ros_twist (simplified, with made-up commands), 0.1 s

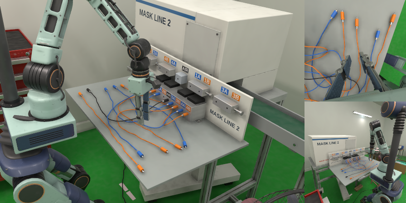R 352 -169 98, 5 -8 -100, -87 -48 -1, 30. Base. Camera -151 -991 696, 48 73 -48, 85 -53 5

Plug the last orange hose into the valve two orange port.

twist: {linear: {x: -0.135, y: -0.203, z: -0.009}, angular: {x: -0.01, y: 0.04, z: -0.66}}
gripper: {position: 0.030}
cmd_vel: {linear: {x: 0.000, y: 0.000}, angular: {z: 0.00}}
